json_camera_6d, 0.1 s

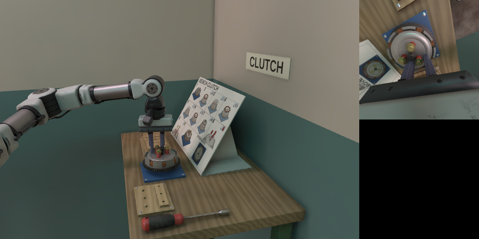R -79 104 942, 2 95 31, -100 3 -2, 25. Base. Camera 464, -2 -95 -31
{"arm": {"position": [-0.079, 0.104, 0.942], "rotation": [0.032, 0.312, -0.950, -0.999, 0.030, -0.024], "gripper": 0.025}, "base": [0.000, 0.000, 0.000]}

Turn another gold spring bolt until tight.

{"arm": {"position": [-0.079, 0.103, 0.942], "rotation": [0.026, 0.312, -0.950, -0.999, 0.028, -0.018], "gripper": 0.032}, "base": [0.000, 0.000, 0.000]}
